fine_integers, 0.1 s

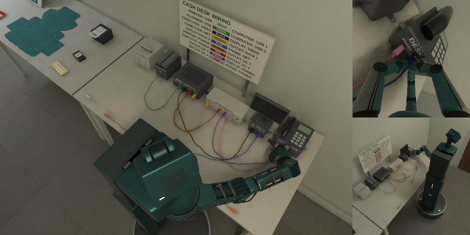R 292 623 61, 4 79 -61, 88 26 39, 7, tips 0 -16 150, 2 1 143, -15 9 151. Base. Camera 221 -151 1292, -35 40 -85, 78 63 -3
29169,62264,6089,-13012,-21272,-10752,725,0,-1598,15008,197,113,14347,-1518,876,15122,0,0,0

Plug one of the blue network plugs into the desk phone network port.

29161,59945,7174,-13014,-21259,-10759,606,0,-1606,15056,235,120,14387,-1428,767,15109,3,0,4
